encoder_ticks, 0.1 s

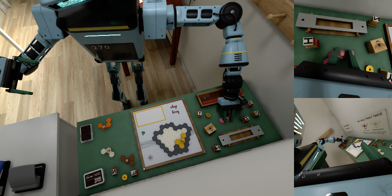R joints 45 52 9 120 -51 69 -12, 396 -236 381, 17 98 -7, 91 -18 -38, 110. L joints 28 96 -44 92 -91 14 9, 447 638 23, 64 6 -76, 9 -100 0, 28. Torso joints 458. Base. Camera 727 242 847, -45 -5 -89, -1 100 -6
2565,2637,2145,3416,1469,2833,1906,110,2367,3137,1545,3094,1013,2202,2145,28,458,0,0,2048

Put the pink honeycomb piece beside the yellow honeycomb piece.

2565,2637,2145,3416,1469,2833,1906,110,2368,3135,1546,3090,1024,2204,2132,8,458,0,0,2048
